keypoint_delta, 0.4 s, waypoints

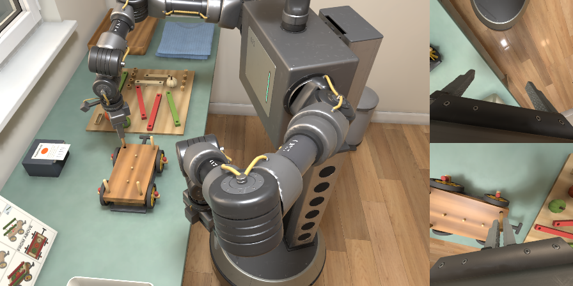R -324 842 862, 0 100 0, -43 0 90, 9. L -32 821 485, 0 100 0, 62 0 -79, 110. Base. Camera 1761, 0 72 69, 100 0 0

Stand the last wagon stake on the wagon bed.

R499514500497500507504500491 L500500500 B500500500
